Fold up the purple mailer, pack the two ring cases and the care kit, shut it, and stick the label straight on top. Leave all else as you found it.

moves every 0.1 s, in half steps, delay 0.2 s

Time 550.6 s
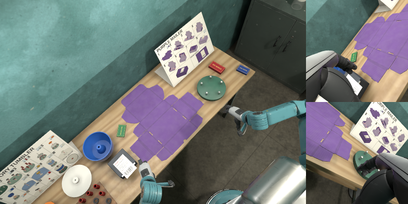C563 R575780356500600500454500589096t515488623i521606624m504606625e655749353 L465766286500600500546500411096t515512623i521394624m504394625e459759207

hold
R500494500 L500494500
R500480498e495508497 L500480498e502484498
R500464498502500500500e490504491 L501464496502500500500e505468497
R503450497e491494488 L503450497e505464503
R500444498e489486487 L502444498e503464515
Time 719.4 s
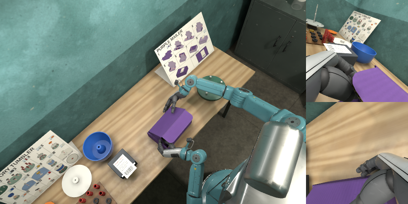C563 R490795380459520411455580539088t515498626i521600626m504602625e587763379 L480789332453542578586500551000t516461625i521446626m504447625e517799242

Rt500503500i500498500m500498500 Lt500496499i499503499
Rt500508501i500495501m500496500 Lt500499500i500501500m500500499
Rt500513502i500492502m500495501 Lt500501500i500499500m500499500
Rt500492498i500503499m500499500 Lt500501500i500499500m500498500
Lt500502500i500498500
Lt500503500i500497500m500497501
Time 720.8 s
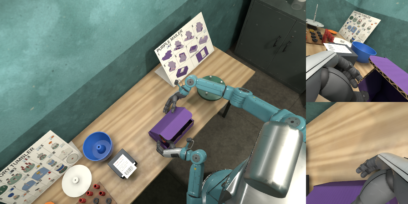C563 R490795380459520411455580539093t516492624i521601625m504600625e587763379 L482790330455541579587500550018t516470624i521436625m504437625e518799240

L523494452500520502500e480494426
L490488446488534497500e444474405
Rt498500500 L457480445477548493500m500499500e408444393
R500502500 L449468455472554496500e391420401
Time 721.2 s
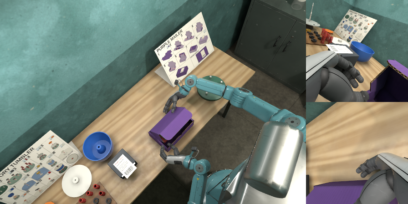C563 R490795380459520411455580539092t516493624i521601625m504600625e587763379 L483788320471545584595501532019t516470624i521436625m504437625e513797225

L458462470473550500500t499503500i500497500m500496500e400410424
Rt498501500 L474460488477540509500
L487462501483532519500t500504500i500497500
L498462510486528524500t500504500i500496500m500497500
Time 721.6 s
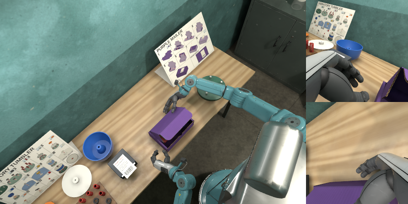C563 R490795380459520411455580539093t515493624i521601625m504600625e587763379 L477782315495559581600505502023t515472624i521434625m504434625e493781209

Rt498501501 L500458516488528524500
L502456519488528524500t500505500i500495500m500495500
Rt498502501 L504456519488528524500t500503500i500497500m500497500
L504456519488528524500t500505500i500495500m500495500
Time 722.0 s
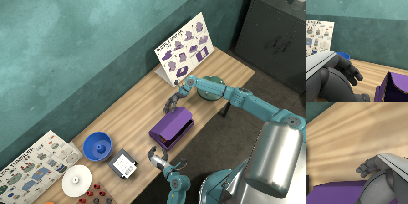C563 R490795380459520411455580539093t515493624i521601625m504600625e587763379 L477773318500566575596522480031t515476624i521430625m504430625e485773209

L503458521488526524500i500498500m500497500
L503458521488526524500t500506500i500495500m500494500
L507460524488526524500t500503500i500498500m500497500
Rt498501500 L513460532490524524500t500505500i500495500m500495500
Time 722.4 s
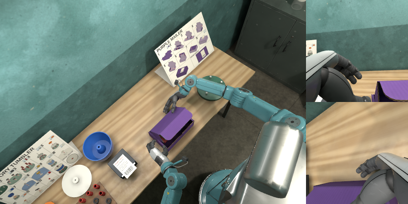C563 R490795380459520411455580539092t515493625i521601625m504600625e587763379 L478764322502573568583537458044t515482624i521424625m504424625e479766213

L521462544492520525500e477482556
Rt498501499 L537470564496510526500e486502589
L551476581500502525500e501518619
L560480590503498523500e515522631
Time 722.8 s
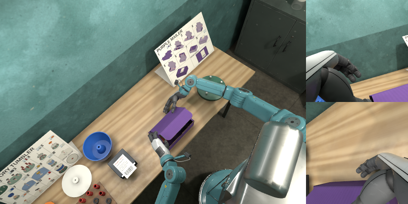C563 R490795380459520411455580539092t515493624i521601625m504600625e587763379 L484757333496576565570549447051t515486624i521421625m504420625e475763225

Rt499501500 L560482590504498526500e522516626
L556484587504498526500e527508615
L552486580503498521500e530500601
L543486565504498517500e527494578
